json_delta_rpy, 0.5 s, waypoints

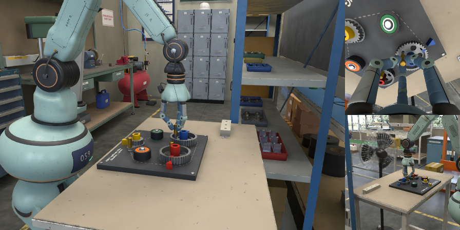R 397 10 77, 0 0 -100, 95 33 0, 8, tips 0 -11 146, 11 6 146, -10 6 146. Base. Camera 573 -834 359, -21 94 -27, 98 22 0

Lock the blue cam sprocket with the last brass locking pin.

{"arm": {"position": {"x": 0.2, "y": 0.6, "z": -24.0}, "rotation": {"roll": 0.0, "pitch": -0.1, "yaw": 0.0}, "grip": 0.00, "thumb": {"thumb_x": 0.0, "thumb_y": 10.1, "thumb_z": -5.3}, "index": {"index_x": -13.1, "index_y": -7.4, "index_z": -8.1}, "middle": {"middle_x": 14.0, "middle_y": -6.0, "middle_z": -8.0}}, "base": {"forward": 0.1, "left": 0.1, "turn_left": 0.0}}
